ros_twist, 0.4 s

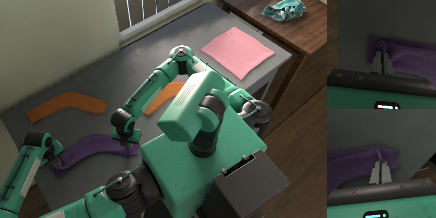R 343 141 789, 1 0 -100, -69 -73 -1, 3. L 426 440 788, 0 0 -100, 23 -97 0, 4. Base. Camera -195 271 1842, 49 -28 -83, -52 -86 -2

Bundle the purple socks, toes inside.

right_twist: {linear: {x: 0.000, y: 0.000, z: 0.000}, angular: {x: 0.00, y: 0.00, z: 0.00}}
right_gripper: {position: 0.043}
left_twist: {linear: {x: -0.001, y: 0.001, z: 0.001}, angular: {x: 0.00, y: 0.00, z: 0.00}}
left_gripper: {position: 0.044}
cmd_vel: {linear: {x: 0.000, y: 0.000}, angular: {z: 0.000}}
